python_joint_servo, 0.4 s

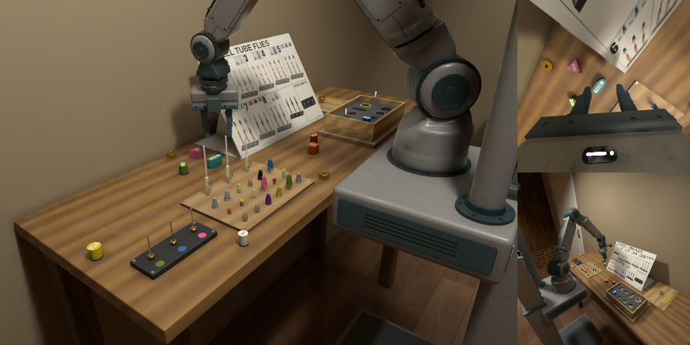R joints -31 35 -21 107 7 37 62, 553 107 92, 8 -11 -99, -79 -61 0, 46. Torso joints 561. Base. Camera -131 835 480, 54 -71 -46, -80 -60 -3
arm.servo_j([-0.549, 0.608, -0.360, 1.869, 0.120, 0.646, 1.079])
arm.gripper.move(0.046)
torso.move(0.561)
base.move(0.000, 0.000, 0.000)

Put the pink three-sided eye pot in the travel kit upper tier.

arm.servo_j([-0.506, 0.769, -0.343, 1.607, 0.090, 0.689, 0.990])
